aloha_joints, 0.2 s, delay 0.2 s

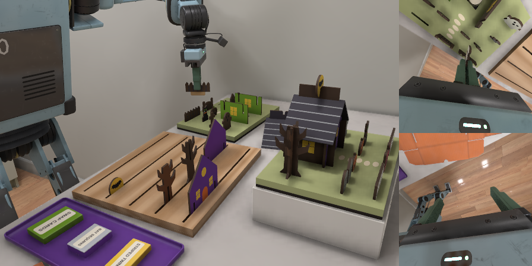R joints 68 102 -48 119 -81 90 -160, 310 -507 1057, 0 0 -100, 0 -100 0, 110. L joints 88 101 -90 129 80 -74 62, 273 465 926, 0 1 -100, 52 -85 -1, 4. Torso joints 476. Base. Camera 1026 -334 1235, -63 67 -40, 74 67 -5
[1.531, 1.761, -1.565, 2.259, 1.403, -1.285, 1.076, 0.03, 1.189, 1.786, -0.834, 2.077, -1.420, 1.564, -2.800, 1.00, 0.476, 0.000, 0.000, 0.000]

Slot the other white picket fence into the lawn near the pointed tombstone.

[1.523, 1.871, -1.594, 2.058, 1.483, -1.212, 1.389, 0.00, 1.188, 1.785, -0.834, 2.077, -1.421, 1.565, -2.800, 1.00, 0.476, 0.000, 0.000, 0.000]
